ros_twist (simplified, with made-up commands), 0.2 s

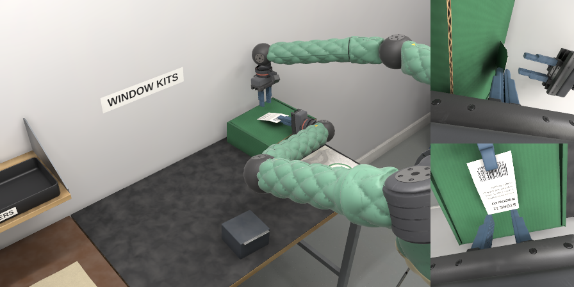R 1007 -237 179, -12 -1 -99, -7 100 0, 30. L 916 -244 137, 98 7 -19, 19 2 98, 0. Base. Camera -202 983 1223, 63 -50 -59, -63 -78 -2

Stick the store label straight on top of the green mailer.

right_twist: {linear: {x: 0.003, y: -0.002, z: -0.042}, angular: {x: 0.00, y: 0.00, z: 0.00}}
right_gripper: {position: 0.030}
left_twist: {linear: {x: -0.008, y: -0.003, z: -0.023}, angular: {x: 0.00, y: 0.17, z: 0.00}}
left_gripper: {position: 0.000}
cmd_vel: {linear: {x: 0.000, y: 0.000}, angular: {z: 0.00}}
